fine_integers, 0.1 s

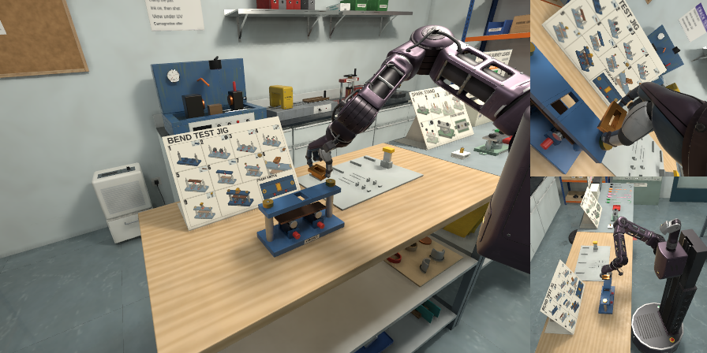R 487 -31 180, 7 -16 -99, 99 -14 9, 33, tips 13 9 105, 13 69 105, 6 38 52, -9 35 47, -18 35 43. Base. Camera 115 511 472, 67 -61 -43, -69 -72 -6
48682,-3125,17987,22507,19491,-739,3255,1279,859,10482,1277,6910,10521,556,3837,5241,-866,3496,4723,-1829,3506,4285,0,0,0

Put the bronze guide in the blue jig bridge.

49084,1982,17741,23470,18097,-909,1754,1313,2261,10372,1373,5640,10369,559,3839,5233,-882,3509,4696,-1798,3511,4293,4,-8,-2
